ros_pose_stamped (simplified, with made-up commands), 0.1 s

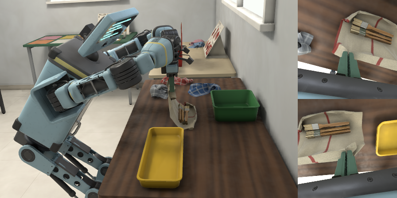R 536 -73 175, -1 1 -100, 11 -99 -1, 2. L 522 98 175, 0 1 -100, 9 -100 -1, 2. Base. Camera 619 -1430 645, -13 93 -35, 99 12 -6
right_pose: {position: {x: 0.5357, y: -0.0729, z: 0.1746}, orientation: {x: -0.998, y: -0.055, z: 0.003, w: 0.003}}
right_gripper: {position: 0.0024}
left_pose: {position: {x: 0.5219, y: 0.0976, z: 0.1746}, orientation: {x: -0.999, y: -0.048, z: 0.002, w: 0.004}}
left_gripper: {position: 0.0025}
base: {forward: 0.0000, left: 0.0000, turn_left: 0.000}

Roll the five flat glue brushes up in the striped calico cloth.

right_pose: {position: {x: 0.5357, y: -0.0730, z: 0.1745}, orientation: {x: -0.998, y: -0.055, z: 0.003, w: 0.003}}
right_gripper: {position: 0.0031}
left_pose: {position: {x: 0.5219, y: 0.0978, z: 0.1745}, orientation: {x: -0.999, y: -0.047, z: 0.002, w: 0.004}}
left_gripper: {position: 0.0031}
